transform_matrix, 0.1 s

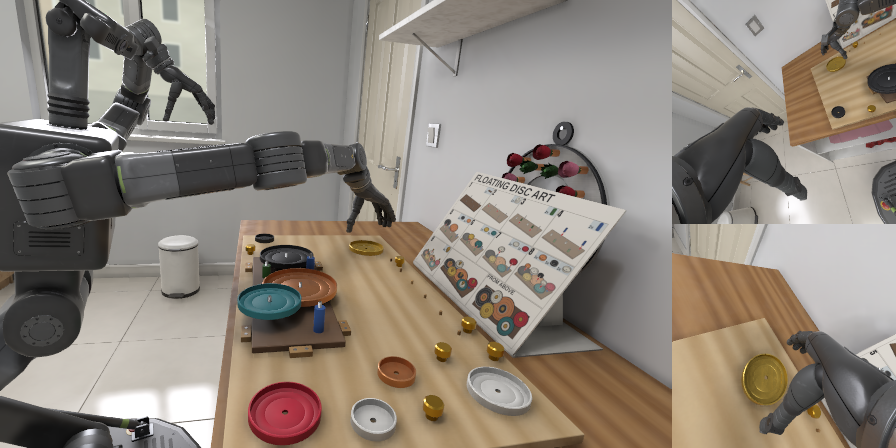R 710 -52 87, 0 0 -100, 97 25 0, 96, tips 15 -21 118, 21 114 119, 4 114 121, -12 115 117, -28 113 96. L 282 250 347, 0 0 -100, -100 0 0, 96, tips 15 12 123, 21 -106 124, 4 -106 125, -13 -107 122, -28 -104 102. Base. Camera 158 -883 372, 46 84 -27, 89 -46 7
right matrix: -0.251 0.968 0.000 0.710 0.968 0.251 0.004 -0.052 0.004 0.001 -1.000 0.087; gripper: 0.096; thumb: 0.015 -0.021 0.118; index: 0.021 0.114 0.119; middle: 0.004 0.114 0.121; ring: -0.012 0.115 0.117; little: -0.028 0.113 0.096
left matrix: 0.000 -1.000 0.001 0.282 -1.000 0.000 -0.005 0.250 0.005 -0.001 -1.000 0.347; gripper: 0.096; thumb: 0.015 0.012 0.123; index: 0.021 -0.106 0.124; middle: 0.004 -0.106 0.125; ring: -0.013 -0.107 0.122; little: -0.028 -0.104 0.102
base: 0.000 0.000 0.000

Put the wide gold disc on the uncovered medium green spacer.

right matrix: -0.248 0.969 0.011 0.719 0.969 0.248 0.001 -0.049 -0.002 0.011 -1.000 0.063; middle: 0.004 0.115 0.120
left matrix: 0.000 -1.000 0.001 0.281 -1.000 0.000 -0.005 0.250 0.005 -0.001 -1.000 0.347
